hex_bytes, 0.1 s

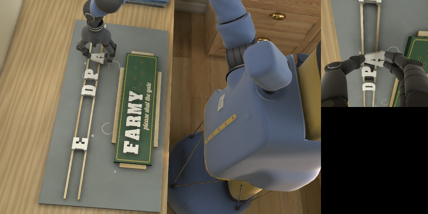R -99 1195 850, 2 100 0, 100 -2 -6, 49, tips 0 -36 176, 15 35 178, -15 35 178. Base. Camera 1268, 12 88 46, 99 -13 0

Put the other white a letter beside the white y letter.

78F8D17E2800800800C5F800800800800800800800800800800800800
